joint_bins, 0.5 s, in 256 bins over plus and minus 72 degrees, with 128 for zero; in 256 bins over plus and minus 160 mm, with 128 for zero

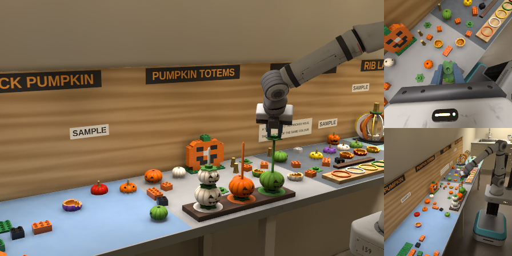R joints 49 2 119 -43 65 109, 212 -389 1020, -45 -42 -78, -68 73 0, 23. Torso joints 385. Base. Camera 1152 578 1334, -52 -82 -22, -84 54 1

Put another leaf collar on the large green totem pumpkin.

128 138 139 120 113 145 43 128 128 128 128
